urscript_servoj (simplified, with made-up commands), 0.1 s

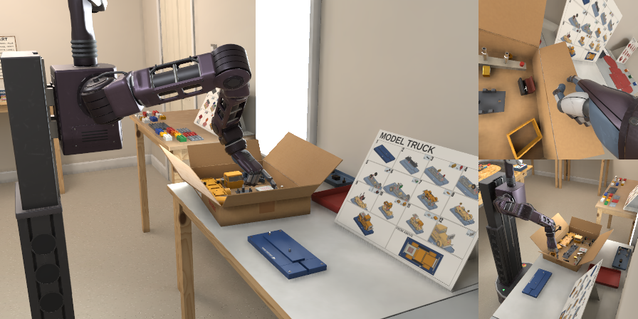R joints 110 28 -139 117 68 -69 144, 454 -154 103, -10 12 -99, 62 -77 -15, 0, tips 34 70 72, 22 120 82, 5 34 54, -8 32 49, -18 32 46. Torso joints 682. Base. Camera -109 -1347 575, 39 88 -28, 91 -41 -1
servoj([1.9268, 0.4942, -2.4307, 2.0392, 1.1880, -1.1999, 2.5067])
rq_move(255)
set_thumb([0.034, 0.070, 0.072])
set_index([0.022, 0.120, 0.082])
set_middle([0.005, 0.034, 0.054])
set_ring([-0.008, 0.032, 0.049])
set_little([-0.018, 0.032, 0.046])
set_torso([0.682])
set_base([0.000, 0.000, 0.0000])

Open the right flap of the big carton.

servoj([1.8774, 0.6119, -2.3875, 2.0114, 1.1911, -1.1603, 2.3836])
rq_move(254)
set_thumb([0.035, 0.070, 0.071])
set_index([0.017, 0.120, 0.082])
set_middle([0.005, 0.033, 0.054])
set_base([0.000, 0.000, 0.0001])
